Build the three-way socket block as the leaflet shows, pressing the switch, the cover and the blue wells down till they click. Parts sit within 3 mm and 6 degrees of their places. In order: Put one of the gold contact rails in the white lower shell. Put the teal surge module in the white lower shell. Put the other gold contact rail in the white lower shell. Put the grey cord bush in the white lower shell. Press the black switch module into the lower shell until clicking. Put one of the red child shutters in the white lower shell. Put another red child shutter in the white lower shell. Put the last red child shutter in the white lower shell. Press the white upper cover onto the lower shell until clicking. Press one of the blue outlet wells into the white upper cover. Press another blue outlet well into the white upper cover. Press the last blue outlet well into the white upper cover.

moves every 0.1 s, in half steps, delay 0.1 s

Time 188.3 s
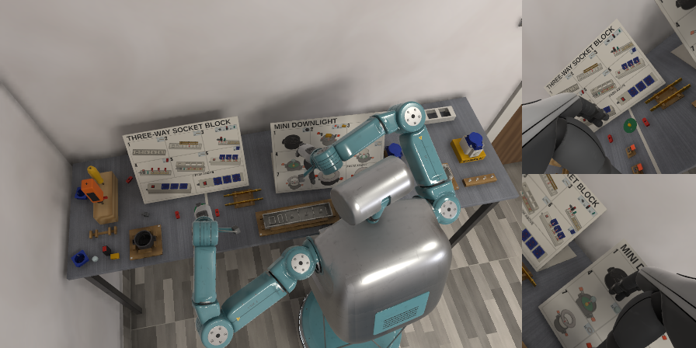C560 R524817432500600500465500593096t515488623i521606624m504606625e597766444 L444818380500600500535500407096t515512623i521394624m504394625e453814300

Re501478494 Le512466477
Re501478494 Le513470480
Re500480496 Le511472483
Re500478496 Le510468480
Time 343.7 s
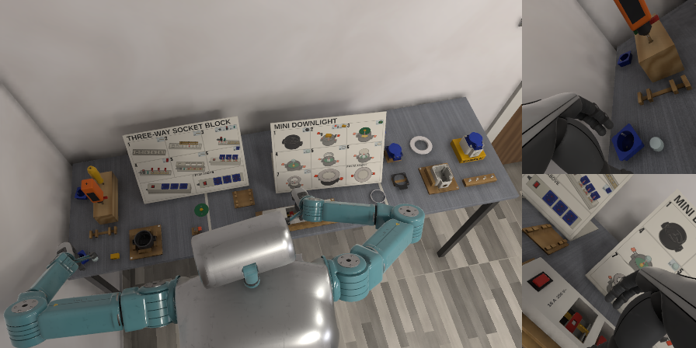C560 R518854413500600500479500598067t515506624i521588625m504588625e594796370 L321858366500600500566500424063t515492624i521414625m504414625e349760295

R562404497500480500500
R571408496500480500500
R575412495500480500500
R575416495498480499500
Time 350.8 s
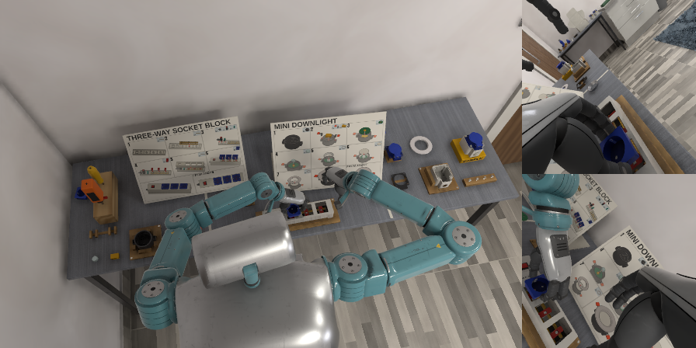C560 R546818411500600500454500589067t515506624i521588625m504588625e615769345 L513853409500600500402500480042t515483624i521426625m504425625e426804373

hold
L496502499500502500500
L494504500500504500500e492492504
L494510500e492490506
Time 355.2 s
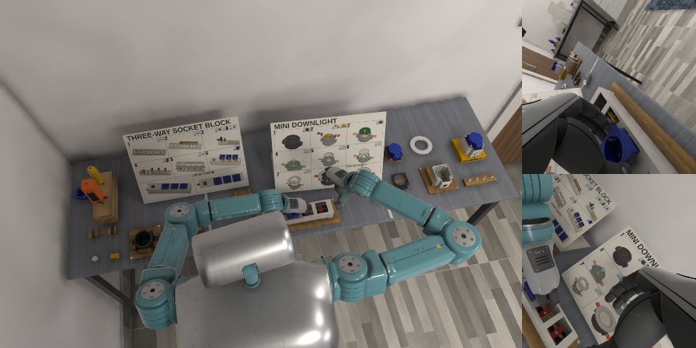C560 R546818411500600500454500589067t515506624i521588625m504588625e615769345 L512857409489596527402493483041t515483624i521427625m504425625e425799375

hold
hold
Lt501490498i500505499m500504499
Lt500497500i500502500m500501500
Lt500501500i500499500m500499500
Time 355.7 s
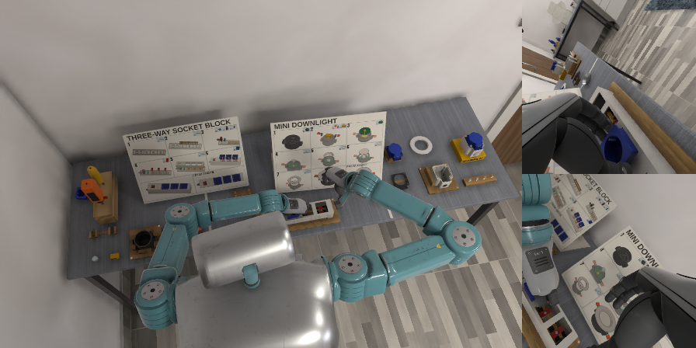C560 R546818411500600500454500589067t515506624i521588625m504588625e615769345 L512858409489596527402493483042t516483624i521427625m504425625e426800375

Lt500501500
Lt500501500i500498500m500498500
Lt500502500i500497500m500497500
Lt500505500i500492500m500494500
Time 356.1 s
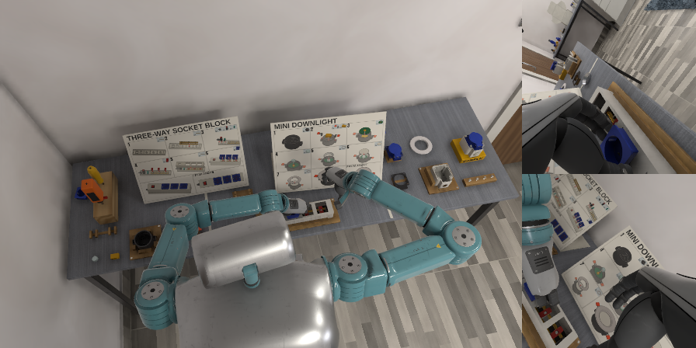C560 R546818411500600500454500589067t515506624i521588625m504588625e615769345 L512858409489596527402493483045t516485624i521426625m504423625e425800375

Lt500507500i500488500m500493500
Lt500504500i500488500
Li500490500
Li500497500
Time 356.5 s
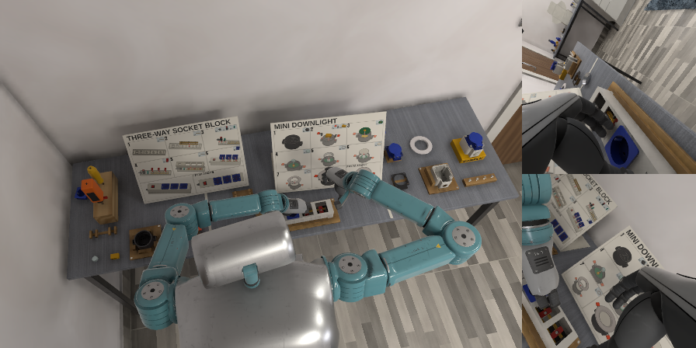C560 R546818411500600500454500589067t515506624i521588625m504588625e615769345 L512858409489596527402493483059t515491624i521416625m504417625e425800375

Li500502500
hold
L499498502491498497500i500503500
L499496504480498491500
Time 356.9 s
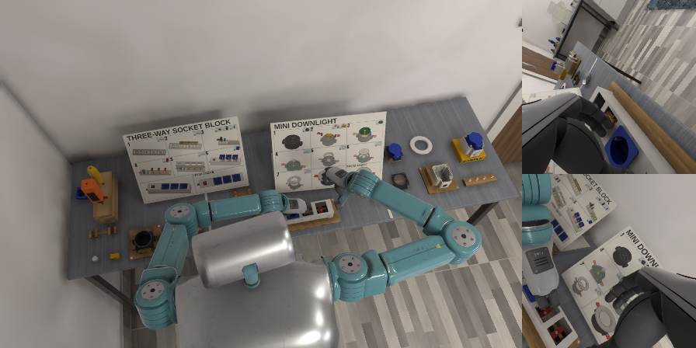C560 R546818411500600500454500589067t515506624i521588625m504588625e615769345 L512858409489596527402493483061t515491624i521414625m504416625e426800375

L498494506477500488500
L498494506477500488500
L498496506476498490500
L498496506478498491500e502498501
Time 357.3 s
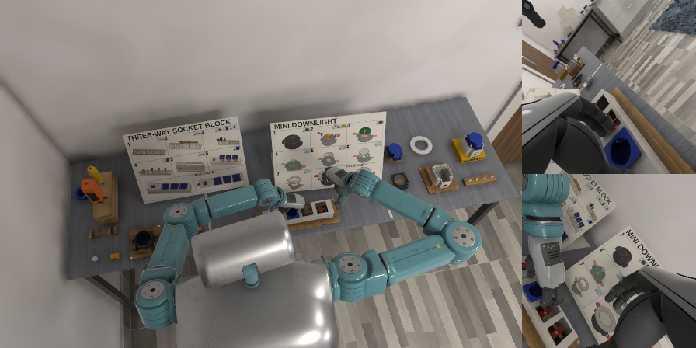C560 R546818411500600500454500589067t515506624i521588625m504588625e615769345 L512857410496600509401498483060t515491624i521416625m504416625e425800375

L499498504487500494500
hold
hold
L500500500500500500500t500497500i500504500m500503500
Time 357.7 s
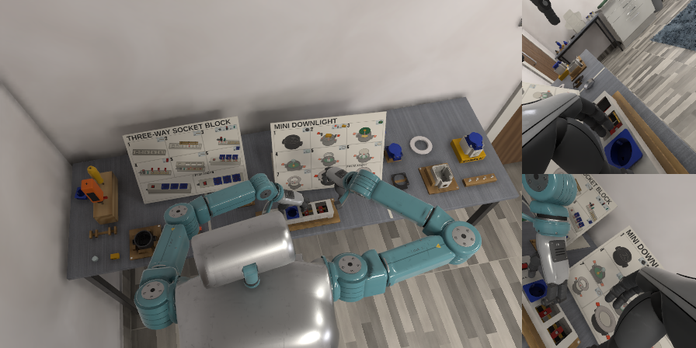C560 R546818411500600500454500589067t515506624i521588625m504588625e615769345 L512857410500600500401500483060t515491624i521416625m504416625e425800375

Lt500492500i500509500m500508500
Lt500488500i500513500m500512500
Lt500489500i500512500m500512500
Lt500491500i500504500m500505500
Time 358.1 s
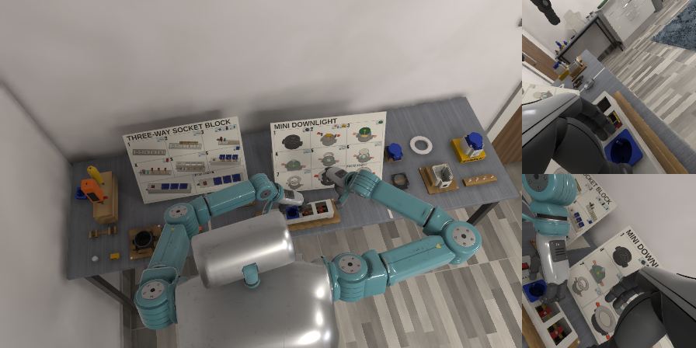C560 R546818411500600500454500589067t515506624i521588625m504588625e615769345 L512857410500600500401500483045t516484624i521424625m504423625e425800375

Lt500497500i500503500m500504500
Lt500497500
Lt500498499
Lt499499500
Lt500497500i500501500m500501500
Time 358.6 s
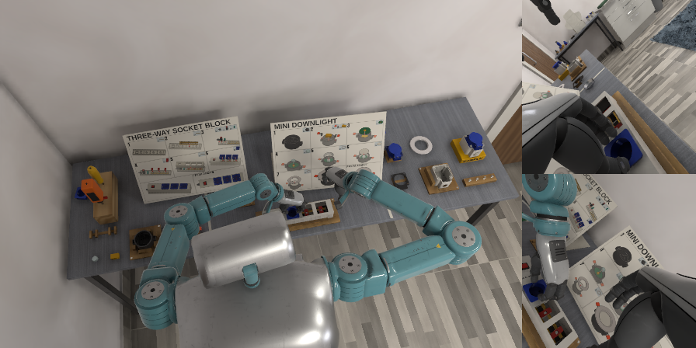C560 R546818411500600500454500589067t515506624i521588625m504588625e615769345 L512857410500600500401500483029t515475624i521431625m504431625e425800375

Lt500493498i500504499m501503499
Lt500499500i500500501m500501500
Lt500502500m500499500
L500506500
L500510500
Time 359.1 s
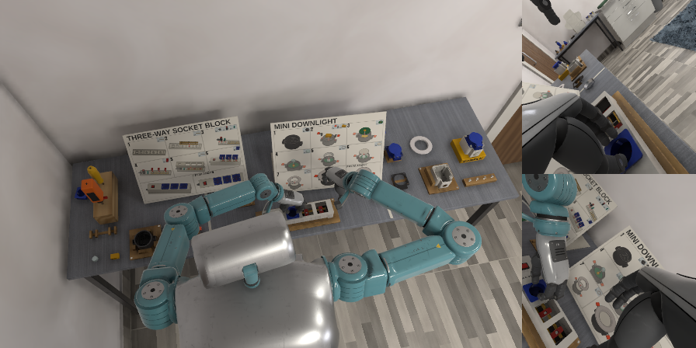C560 R546818411500600500454500589067t515506624i521588625m504588625e615769345 L512857410500600500401500483025t515472624i521432626m504433625e425800375

L501512498
L500512500i500500499
L498518499
L498522499t500500501
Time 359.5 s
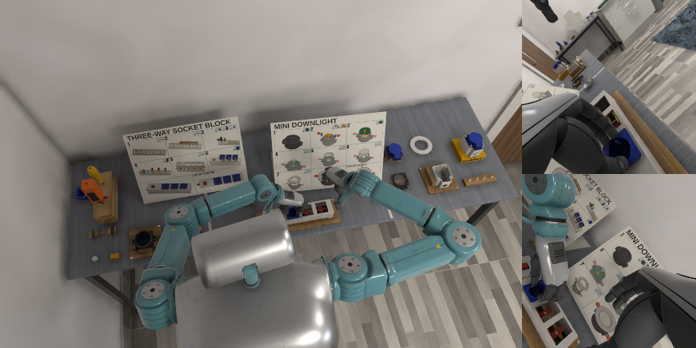C560 R546818411500600500454500589067t515506624i521588625m504588625e615769345 L513858410500600500401501483028t515475624i521432625m504431625e426800375

L496526499
L496528499t500495499i500503500m500501500
L496530499t501490498i500506499m500503499
Lt501487497i500507499m500504499
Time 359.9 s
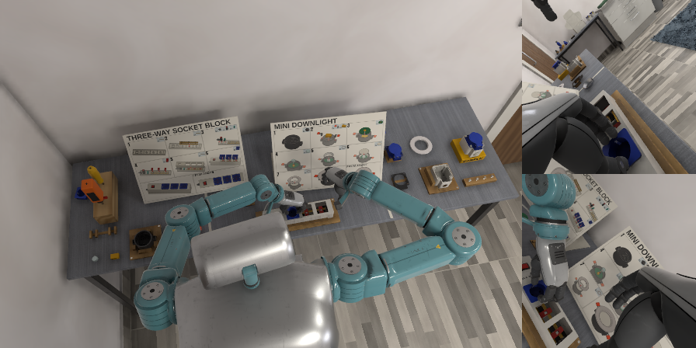C560 R545818410500600500454500589067t515506624i521588625m504588625e615769345 L513859410500600501401500483028t515475624i521432625m504432625e426801375

hold
hold
L494508498i500506499
L491482497t500505501i500497501m500495501
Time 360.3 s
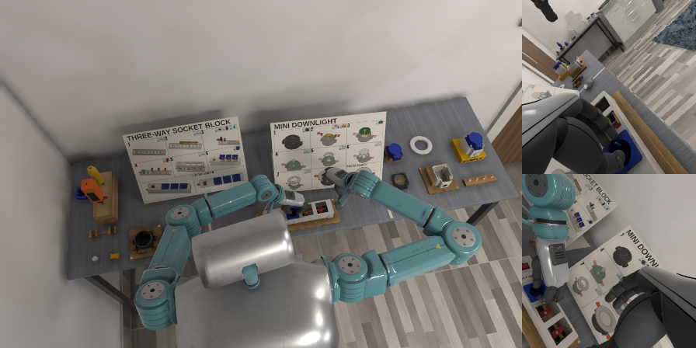C560 R546818411500600500454500589067t515506624i521588625m504588625e615769345 L514859410502600501401502483014t516465622i521436624m504436624e427801374

L494454492t499520503i500485502m500485502
L502436480t499529503i500476501m500479501
L509454446t499524501i500481500m500483500e479478508
L514480418
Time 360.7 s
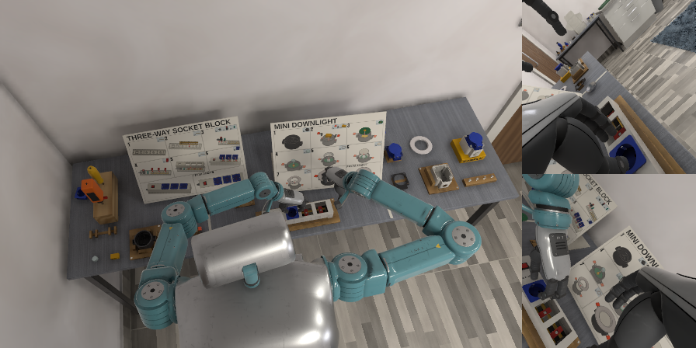C560 R546818411500600500454500589067t515506624i521588625m504588625e615769345 L512851408500600500401500483043t515480624i521423626m504422626e423798376

L511508417t500505500
L510524432
L506520462
hold
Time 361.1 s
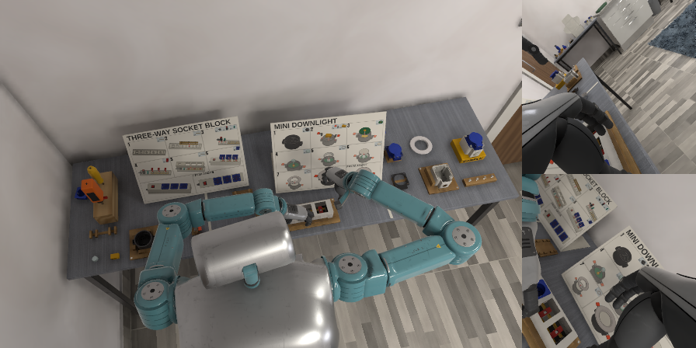C560 R546818411500600500454500589067t515506624i521588625m504588625e615769345 L515851392500600501402500483066t515494624i521413625m504413625e420799375

hold
hold
B501503500
B505514500
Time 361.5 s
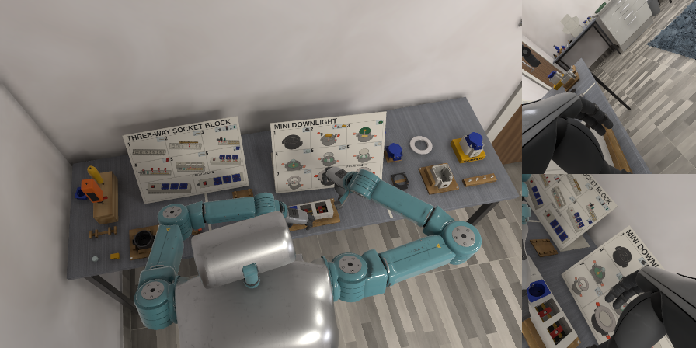C560 R546818411500600500454500589067t515506624i521588625m504588625e615769345 L515852390500600500401500483066t515494625i521413625m504413625e420800375

L498500499 B510528500
B515540500
B518548500
B519552500
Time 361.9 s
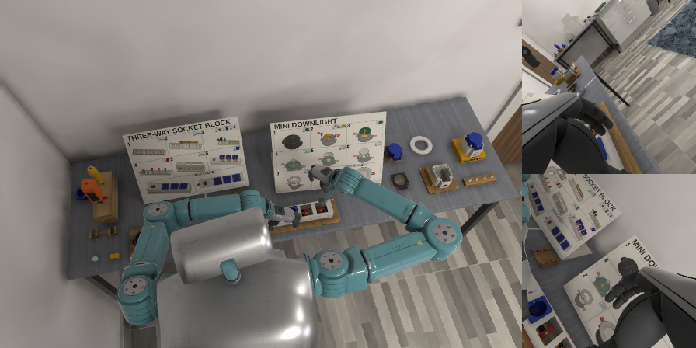C560 R531818414500600500454500589067t515506624i521588625m504588625e604769347 L501851393500600500401500483066t515494625i521413625m504413625e409800377

B518550500
B516543500
B512532500
B507518500
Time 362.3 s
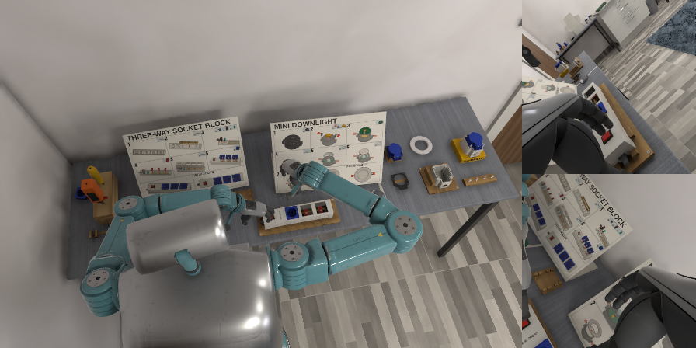C560 R509818419500600500454500589067t515506624i521588625m504588625e581769352 L478851399500600500401500483066t515494625i521413625m504413625e386800383

hold
hold
hold
hold
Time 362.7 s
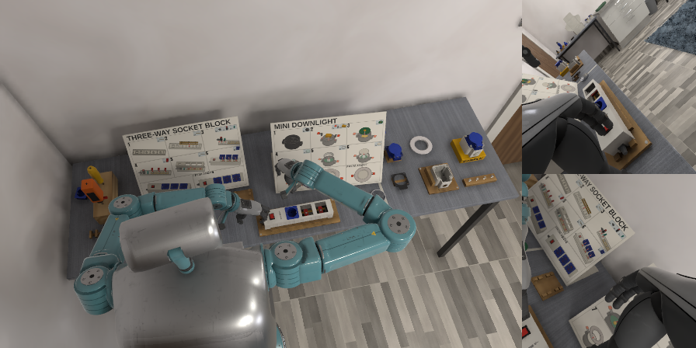C560 R507818420500600500454500589067t515506624i521588625m504588625e576769354 L476851399500600500401500483066t515494625i521413625m504413625e381800384

R497500501
hold
hold
hold
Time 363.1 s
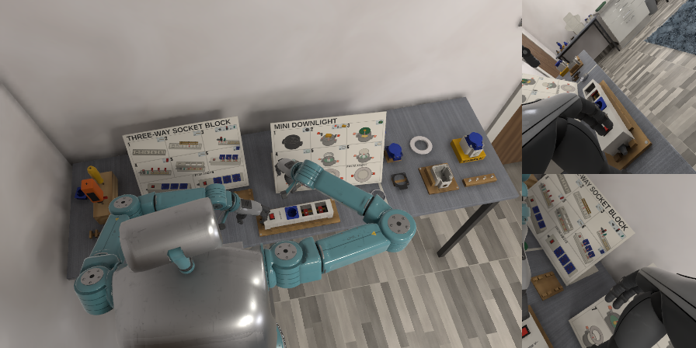C560 R507818420500600500454500589067t515506624i521588625m504588625e576769354 L476851399500600500401500483066t515494625i521413625m504413625e381800384

hold
B503494500
B510482500
B518469499
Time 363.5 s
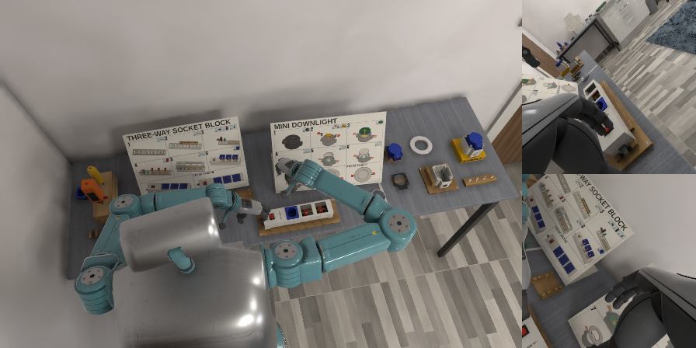C560 R508818420500600500454500589067t515506624i521588625m504588625e577769354 L477851400500600501401500483066t515494625i521413625m504413625e382800384

B523459499
B525454499
B525456499
B521463499
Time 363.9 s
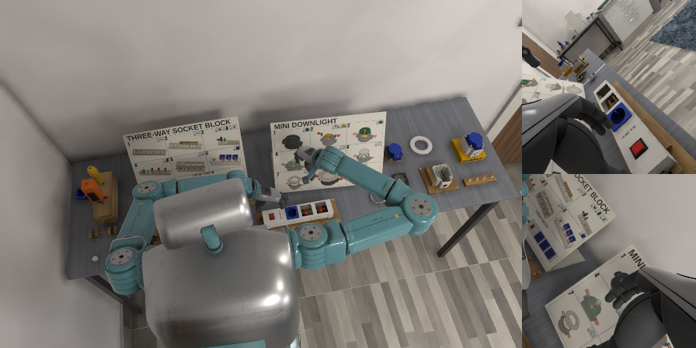C560 R526818433500600500454500589067t515506624i521588625m504588625e592769365 L495852413500600500401500483066t515494625i521413625m504413625e398800396

B514475500
B506489500
hold
hold
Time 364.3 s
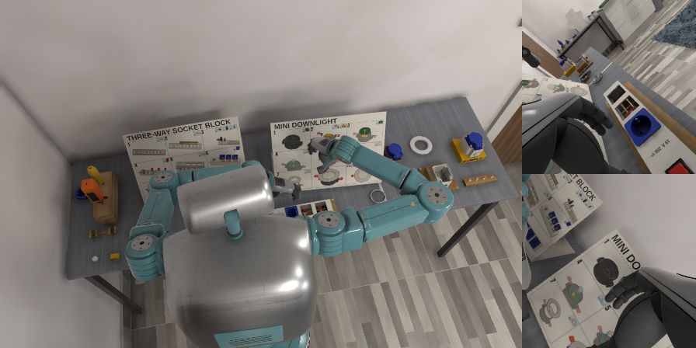C560 R535818440500600500454500589067t515506624i521588625m504588625e604769373 L504852419500600500401500483066t515494625i521413625m504413625e409800404

hold
hold
hold
hold
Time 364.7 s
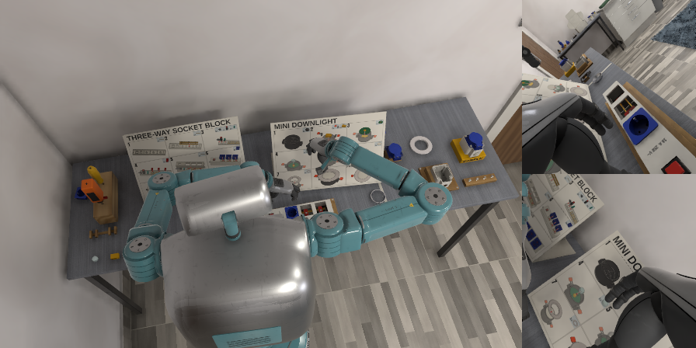C560 R534818439500600500454500589067t515506624i521588625m504588625e603769373 L503852419500600500401500483066t515494625i521413625m504413625e408800404

L473476500500494500500i500499500m500499500
L443454500499488502500
L413452501501482504500
L394462501501480504500
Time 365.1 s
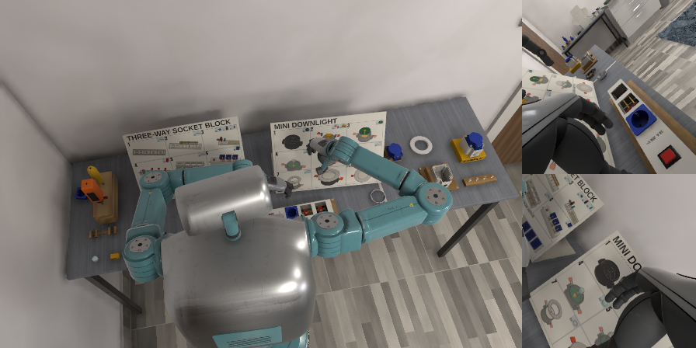C560 R534818439500600500454500589067t515506624i521588625m504588625e603769373 L497847419499600500402499479066t515494625i521413625m504412625e402798404

L386472501501478504500
L384476502501478504500
L382480501499480504500e400474459
L382480501499480504500e402470451
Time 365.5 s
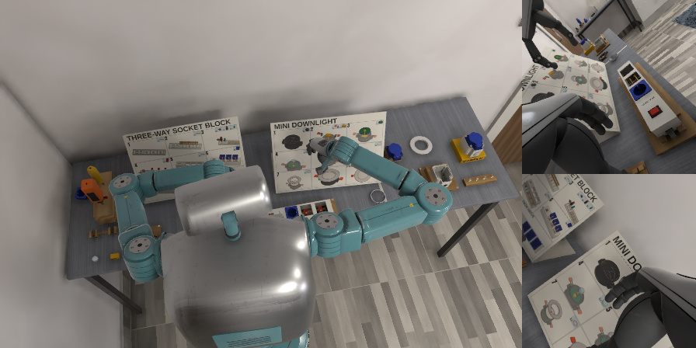C560 R534818439500600500454500589067t515506624i521588625m504588625e603769373 L470839420496600501408497462067t515494625i521412625m504412625e381795399

L384478502501478504500e409470445
L384476502501478504500
L384474502501478504500
L386472503500480506500
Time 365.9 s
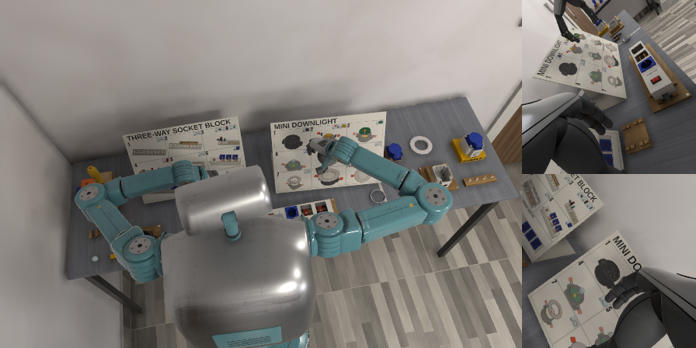C560 R534818439500600500454500589067t515506624i521588625m504588625e603769373 L445834420494600501415495448067t515494625i521412625m504412625e360788387

L386470503500480506500
L387466505503478505500
L387464505503478505500
L387462505501480504500
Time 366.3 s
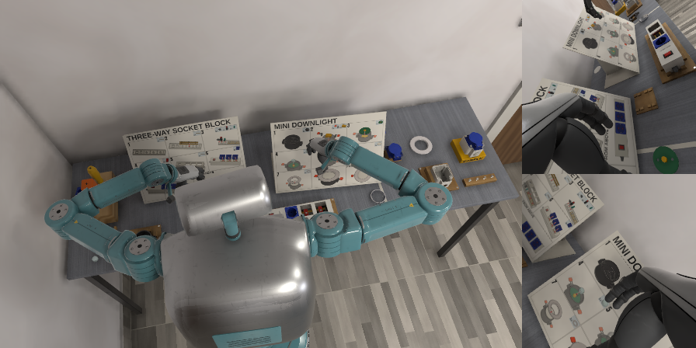C560 R534818439500600500454500589067t515506624i521588625m504588625e603769373 L423828421491600501423494436067t515494625i521412625m504412625e345780370

L388462508501480504500
L389462506503478505500
L387464505503478505500
L387464505503478503500
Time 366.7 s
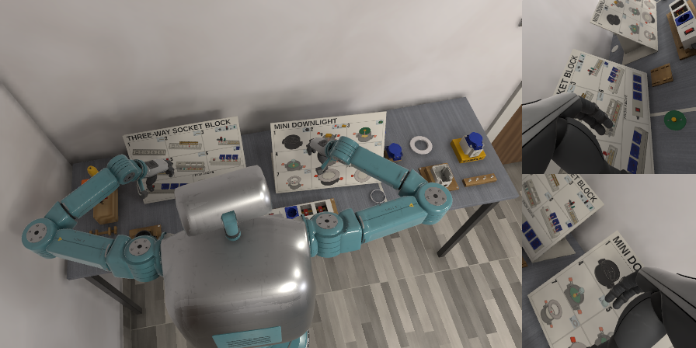C560 R534818439500600500454500589067t515506624i521588625m504588625e603769373 L395819423487599501436493423067t515494625i521412625m504412625e338773353

L387468505503478503500
L385472504503480505500
L383476504503480505500
L383480504503478505500
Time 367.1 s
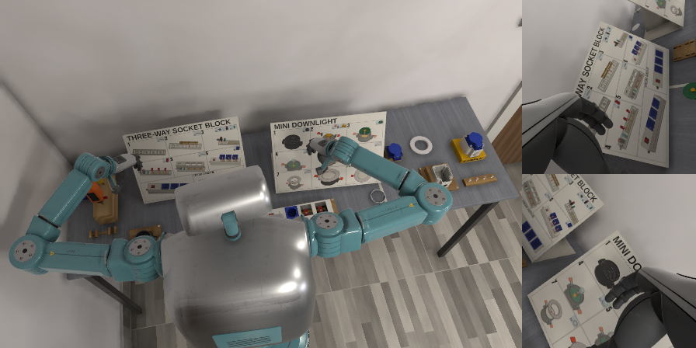C560 R534818439500600500454500589067t515506624i521588625m504588625e603769373 L370812425485599501449493414067t515494625i521412625m504412625e336768340

L381484503504478506500
L382488501504480506500
L382494501505480504500
L382502501505478504500
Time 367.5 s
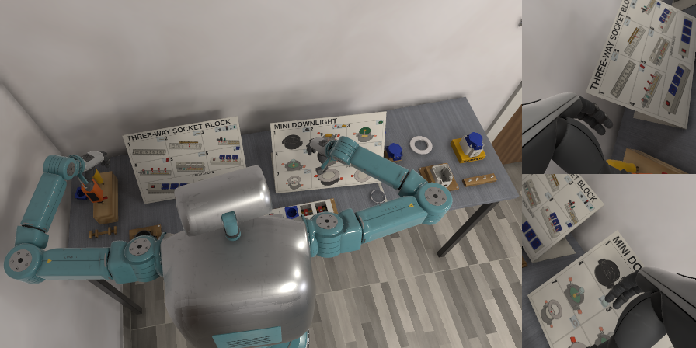C560 R534818439500600500454500589067t515506624i521588625m504588625e603769373 L344809425482598501463495407067t515494625i521412625m504412625e336766333

L384516500504478506500
L391534500504478506500
L403558500504480506500
L420582501504480506500
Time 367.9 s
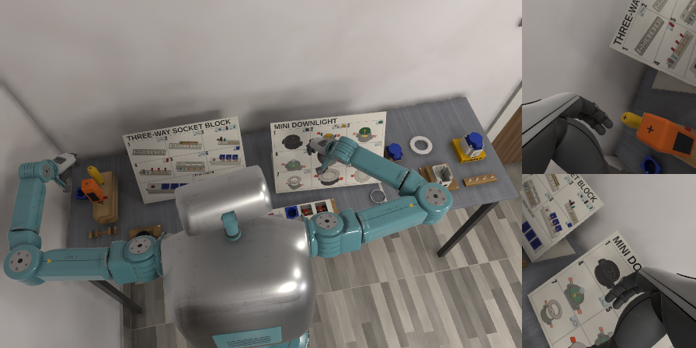C560 R534818439500600500454500589067t515506624i521588625m504588625e603769373 L320814426479598502479497402067t515494625i521412625m504412625e336766332

L443600500505480504500
L464608501505482504500
L483600501503488503500
L494582500
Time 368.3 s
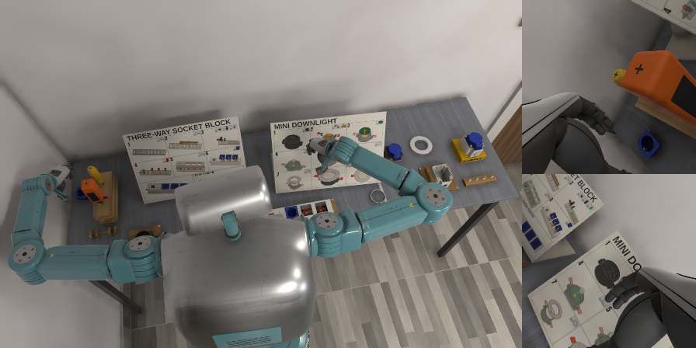C560 R534818439500600500454500589067t515506624i521588625m504588625e603769373 L308835426476597502493500400067t515494625i521412625m504412625e336769335

L500546500
L500516500
hold
hold
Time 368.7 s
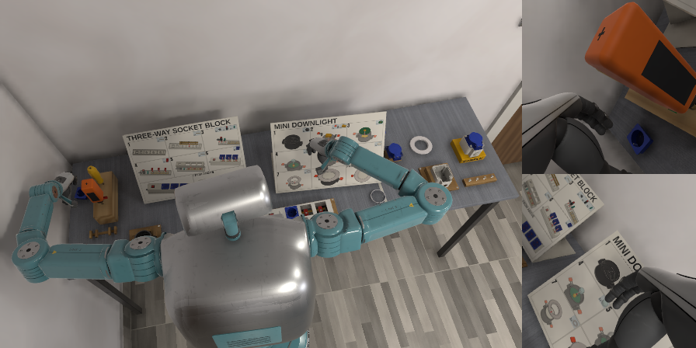C560 R534818439500600500454500589067t515506624i521588625m504588625e603769373 L307843426476597502494500400067t515494625i521412625m504412625e336772337

L501518511500508500500
L499538521500516500500
L498548525500518500500
L496550524500518500500
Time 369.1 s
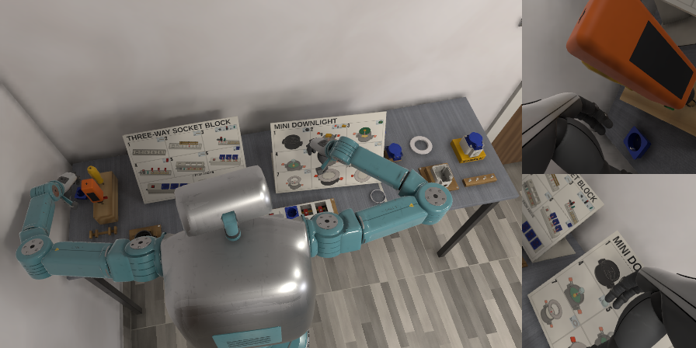C560 R534818439500600500454500589067t515506624i521588625m504588625e603769373 L307849429476597503486500401067t515494625i521412625m504412625e336774340

L496548526500516500500
L495548528500512500500
L494548530
L494546530499502502500
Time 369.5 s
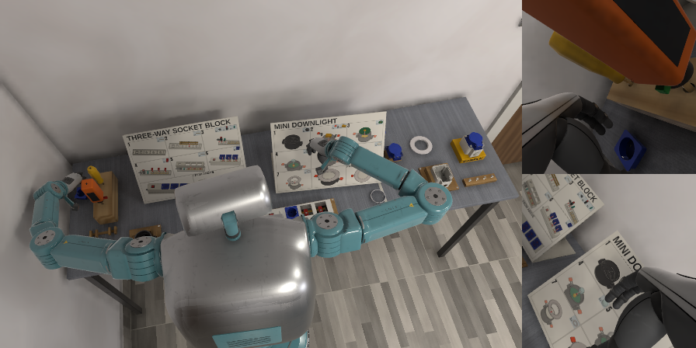C560 R534818439500600500454500589067t515506624i521588625m504588625e603769373 L307858434477597506477500403067t515494625i521412625m504412625e339783350

L494542525
L493540516
L491534508500500500500
L493526502
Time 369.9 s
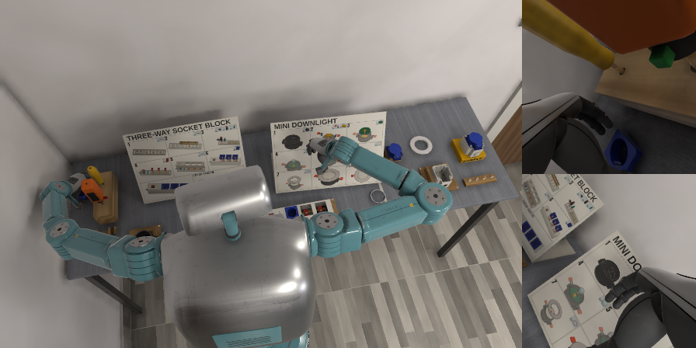C560 R534818439500600500454500589067t515506624i521588625m504588625e603769373 L305868439477597506476500403067t515494625i521412625m504412625e344791359

L497514501
hold
L500500500
hold
Lt500498500i500504500m500503500
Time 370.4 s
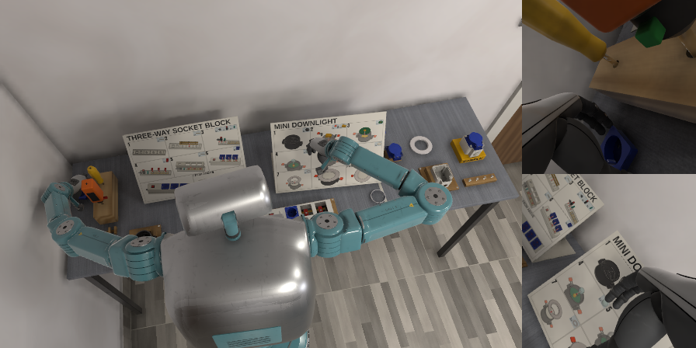C560 R534818439500600500454500589067t515506624i521588625m504588625e603769373 L305871440477597506476500403067t515494625i521412625m504412625e346794363

Lt500496500i500506500m500505500
Lt500496500i500506500m500505500
Lt500496500i500505500m500505500
Lt500496500i500505500m500505500
Lt500496500i500505500m500505500
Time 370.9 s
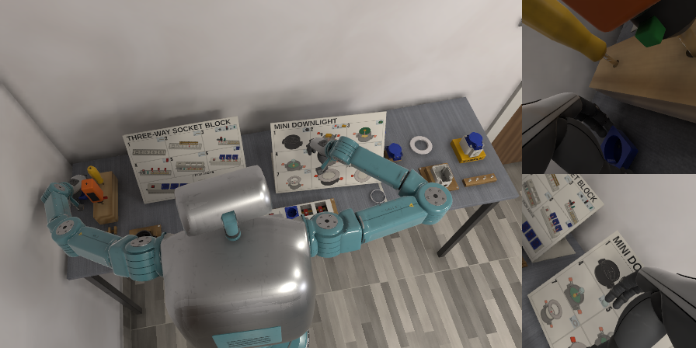C560 R534818439500600500454500589067t515506624i521588625m504588625e603769373 L305871440477597506476500403057t515490625i521419625m504417625e346794363

Lt500496500i500505500m500505500
Lt500496500i500505500m500505500
Lt500501500i500499500m500505500
Lm500505500
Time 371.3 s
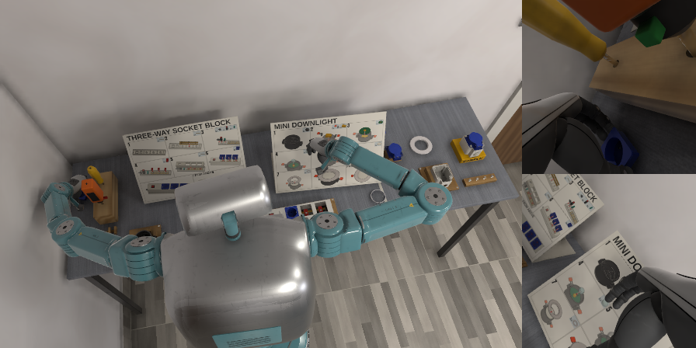C560 R534818439500600500454500589067t515506624i521588625m504588625e603769373 L305871440477597506476500403048t515487625i521424625m504424625e346794362

Lt500499500i500501500m500499500
Lt500492500i500505500m500500499
Lt501487498i500508499m500502499
Lt501485498i500509499m500504499
